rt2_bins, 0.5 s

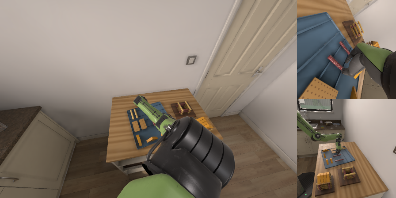R 363 -462 58, -29 25 -93, -52 -85 -6, 11, tips 15 29 124, 15 65 125, 6 44 74, -10 40 65. Base. Head -52 46. Camera 99 -63 793, 43 -55 -72, -79 -61 0

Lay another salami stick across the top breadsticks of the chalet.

0 125 127 119 129 127 128 225 128 128 128 128 128 128 128 128 128 128 128 128 128 128 128 128 128
